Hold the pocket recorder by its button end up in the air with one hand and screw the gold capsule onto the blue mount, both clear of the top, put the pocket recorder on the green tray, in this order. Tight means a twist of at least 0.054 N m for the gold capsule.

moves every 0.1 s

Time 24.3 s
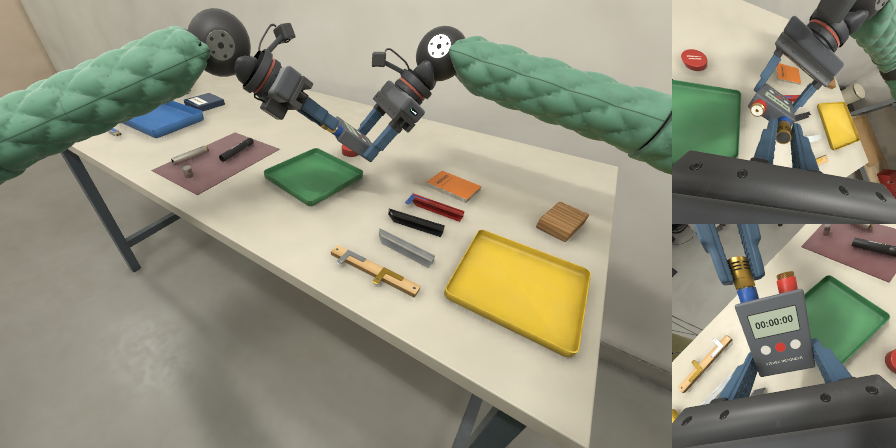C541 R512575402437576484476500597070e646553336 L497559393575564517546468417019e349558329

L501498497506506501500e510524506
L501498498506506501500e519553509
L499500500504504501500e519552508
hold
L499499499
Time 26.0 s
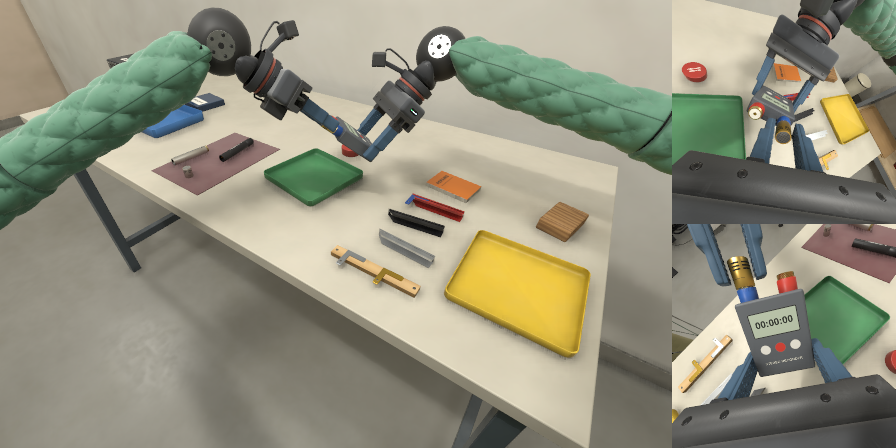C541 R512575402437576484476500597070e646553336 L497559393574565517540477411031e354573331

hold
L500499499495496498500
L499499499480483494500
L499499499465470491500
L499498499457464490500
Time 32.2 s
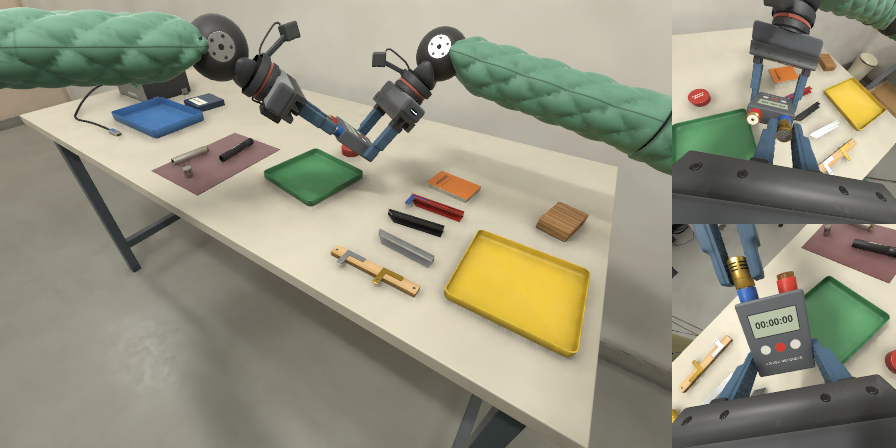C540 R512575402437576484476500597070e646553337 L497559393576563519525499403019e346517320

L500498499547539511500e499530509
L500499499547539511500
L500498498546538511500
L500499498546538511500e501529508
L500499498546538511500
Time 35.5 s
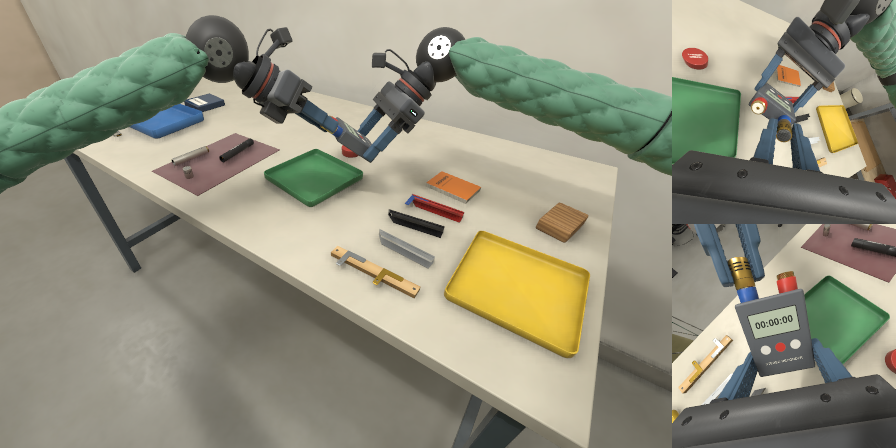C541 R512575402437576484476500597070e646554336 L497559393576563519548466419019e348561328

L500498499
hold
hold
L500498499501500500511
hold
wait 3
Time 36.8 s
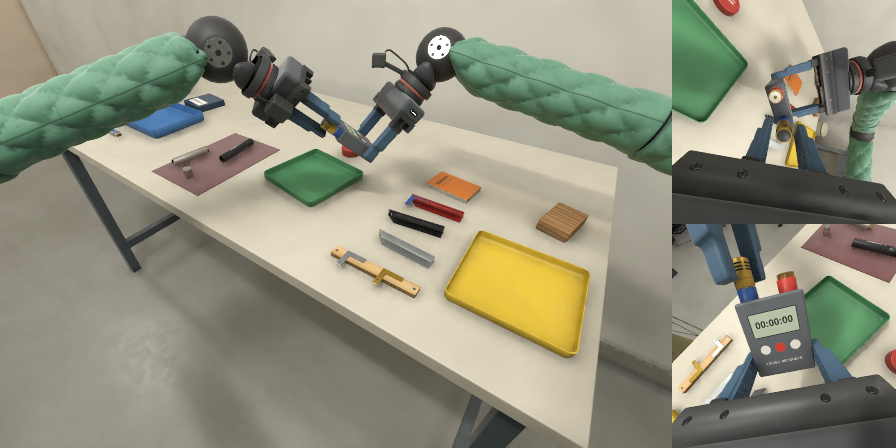C541 R512575402437576484476500597070e646554336 L497559393576562519565427477030e347558327

L499498499456464490500
L499499499455463490500e499493500
L500499499456464490500
L500498498456464489500e501492501
L500499498456464489500
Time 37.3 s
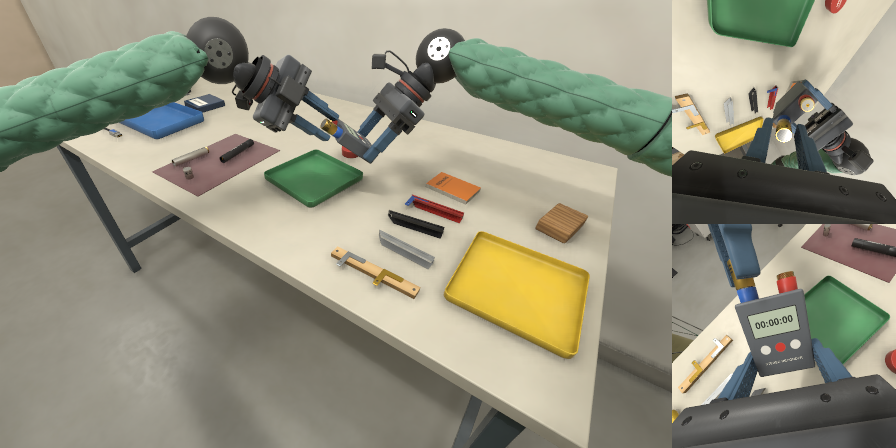C540 R512575402437576484476500597070e646553336 L497559393576562519534438571030e346553326

Re495505504 L499498499456463490500e500491500
L500497499455463489500
Re497503503 L500498498456464489500e500489500
L500499498456464489500
L500499499455463490500
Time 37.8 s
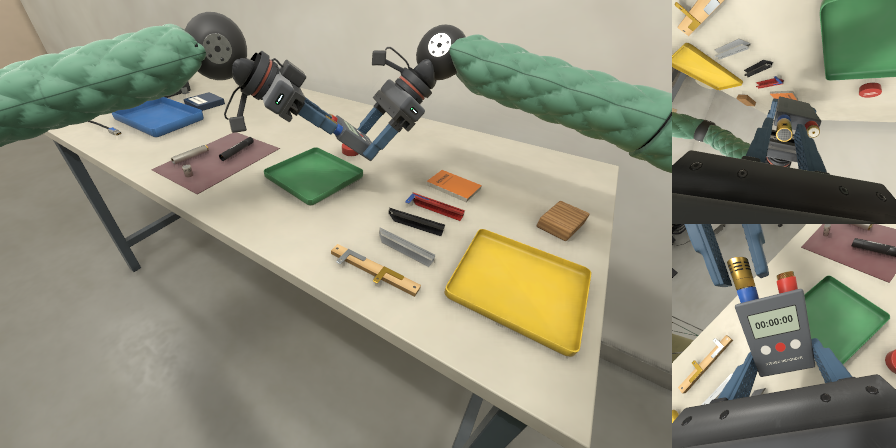C541 R512574402437576484476500597070e646553336 L497558393576562519469510594030e345545325

L500499499455464490500e501490501
L500498499456464489500
L499498499455463489500e500486499
L499499498455463489500
L500497499456464490500
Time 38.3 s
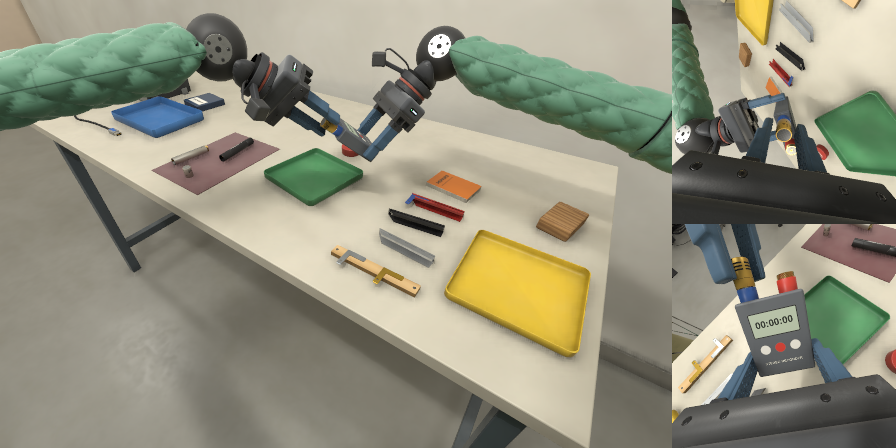C541 R512575402437576484476500597070e646553336 L497559393576562519436568534030e344538324

L500498499456464490500e503487501
L500499499455463489500
L499498499455462489500e502483499
L500498498454462489500
L500498499453461489500e504482500
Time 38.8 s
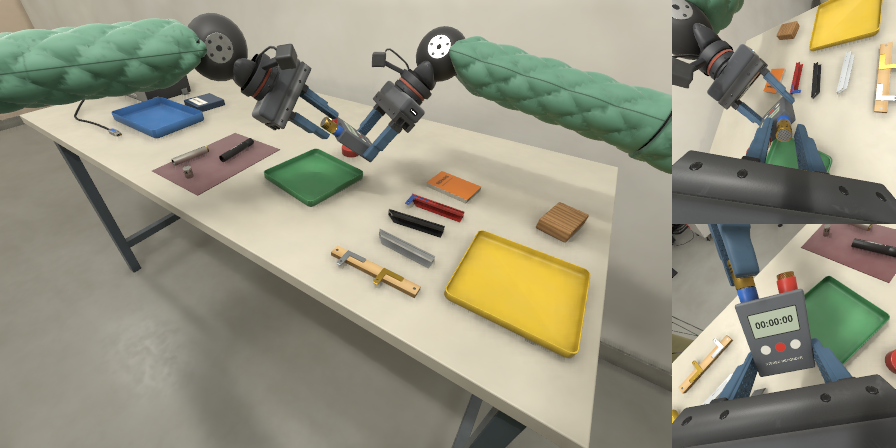C540 R512575402437576484476500597070e646553336 L497559393576562519466562429030e344528322

L500499499453461488500e506481500
L500498499454462489500
L500498498457465490500
L500498499463469491500e506482500
L500499499468473492500e507479499
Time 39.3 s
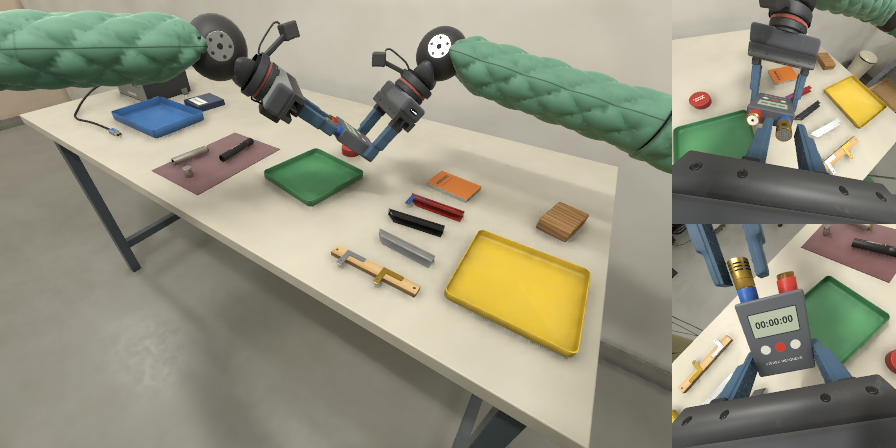C541 R512575402437576484476500597070e646553336 L497559393576562519527496404030e346517320

L500498499477481494500e508481500
L500499498488490498500
L499499499
L499499499500500500500
hold
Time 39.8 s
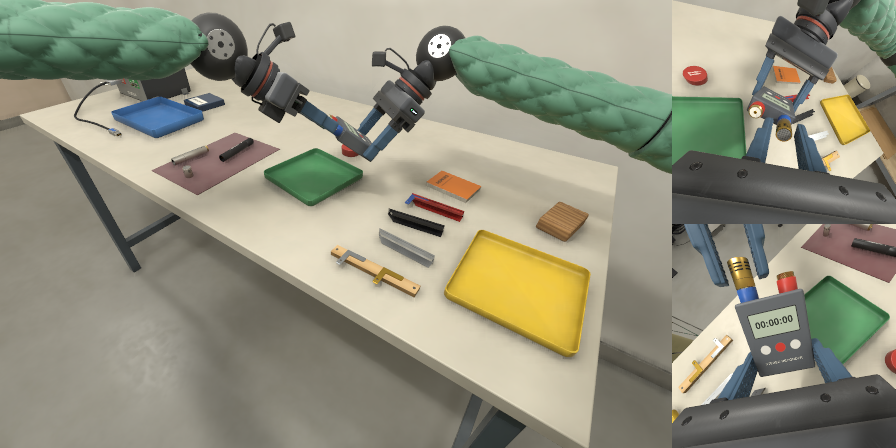C540 R512575402437576484476500597070e646553337 L497559393576562519539479410030e347510318

L499499499501500500496
hold
L500498498
L500498498500500500496
hold
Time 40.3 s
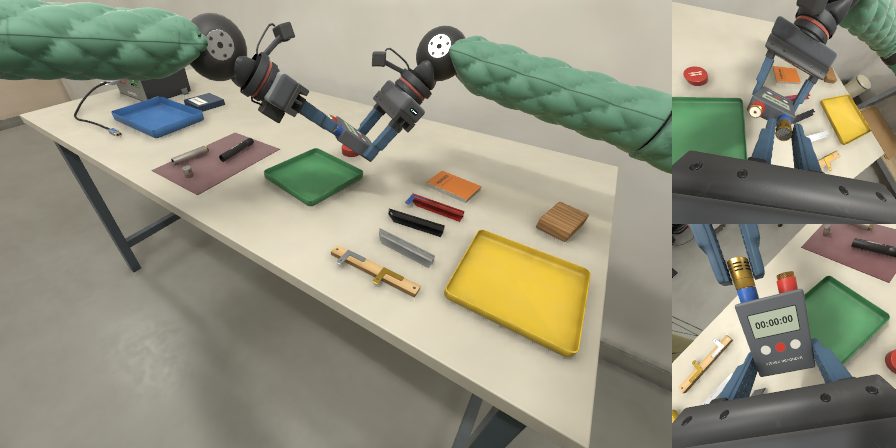C540 R512575402437576484476500597070e646553337 L496559393576562519539480410022e347510318

L500499499500500500496
hold
L500499499500500500496
hold
L500498499500500500496
hold
L500499499511510503500
L500499499529525507500
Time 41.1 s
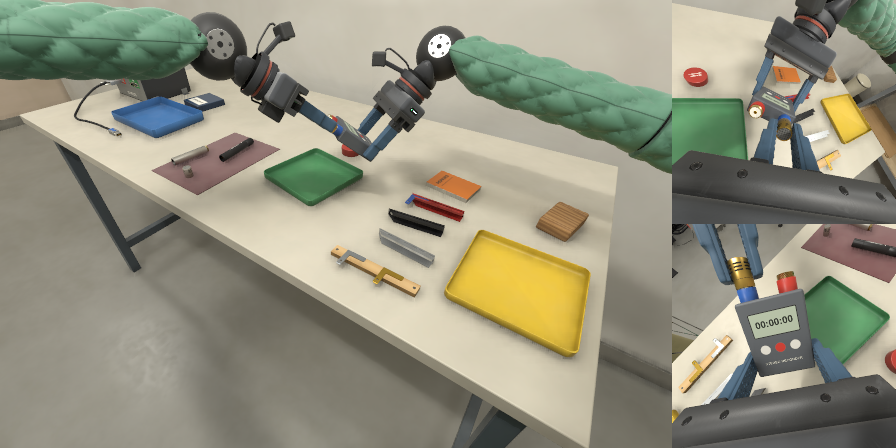C540 R512575402437576484476500597070e646553337 L496559393576563519535485408019e347511318

L500499499542535510500e497535511
L500499499546538510500
L500499499546539510500e500532510
L500499499547539511500
L501498499547538511500
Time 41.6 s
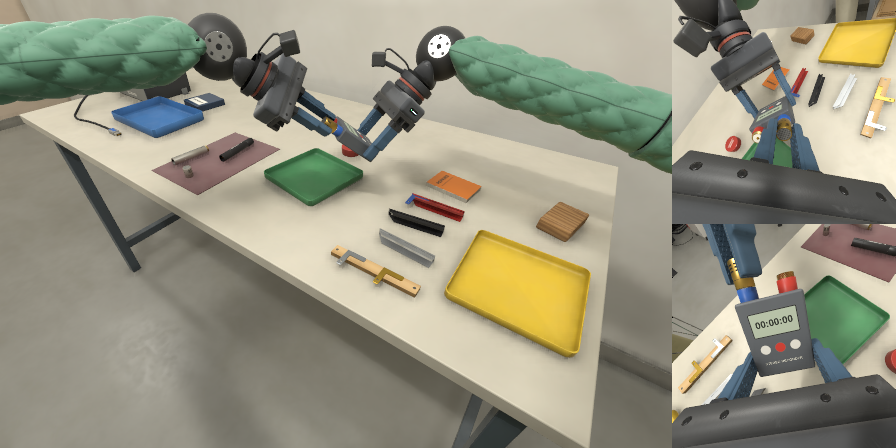C541 R512575402437576484476500597070e647553336 L496559393576563518471558424019e345525321

L501499499548539511500e502529509
L500499499546538511500
L500499499545537510500e503523507
L500499499544537510500
L500498499545537511500
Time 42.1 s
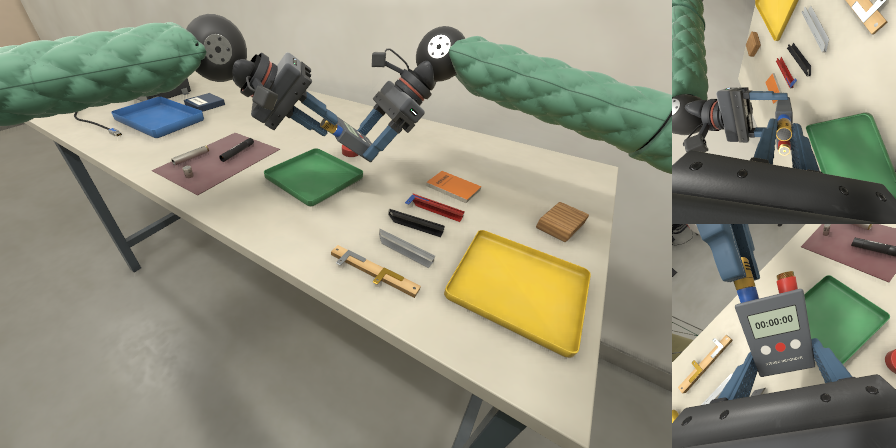C541 R512575402437576484476500597070e646553336 L496559393576562518435574519019e344536323

L500498499544536511500e503521506
L500499499545537510500
L500499499545537510500e505518506
L500499499545536510500
L500499498545537511500
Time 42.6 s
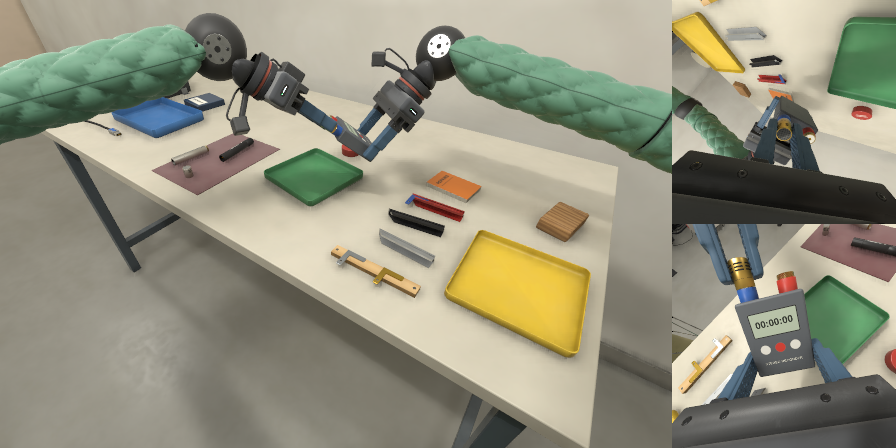C541 R512575402437576484476500597070e646553336 L496559393576562518465516592019e345545325

L500499499545537511500e504518505
L500499499544536511500
L500498499545536510500e505514505
L500499499546537510500
L500498499546537511500
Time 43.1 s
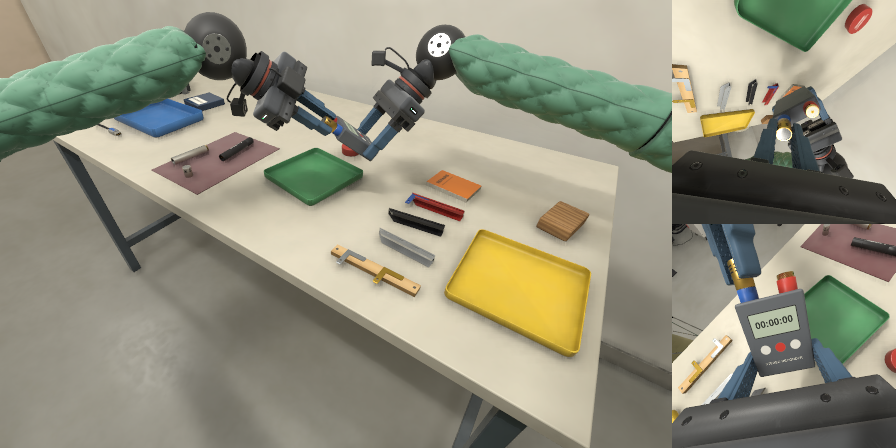C541 R512574402437576484476500597070e646553337 L496558393576562518530442576019e346551326

L500499499545536511500e506516505
L500499499544536510500
L500499499545537510500e504514503
L500499499544537510500
L500498499545537511500
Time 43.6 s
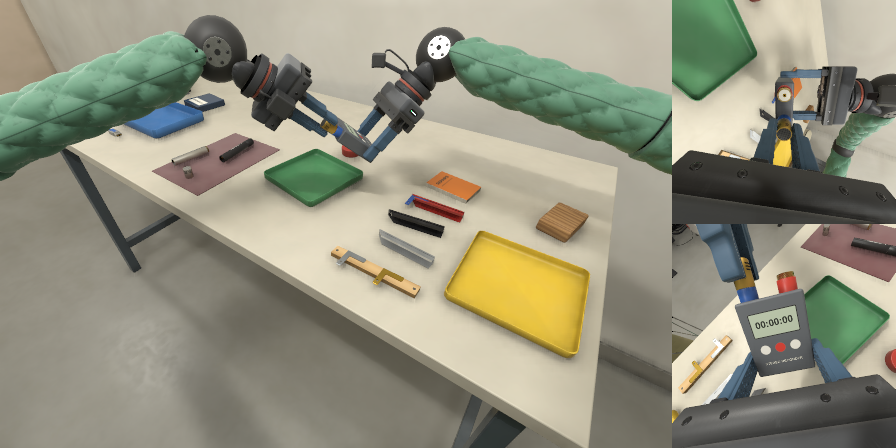C541 R512575402437576484476500597070e647553336 L497559393576562518565426484019e347558327

L500499499544536510500e504514503
L500498499544536510500
L500498499534528508500
L500499499517513504500
hold
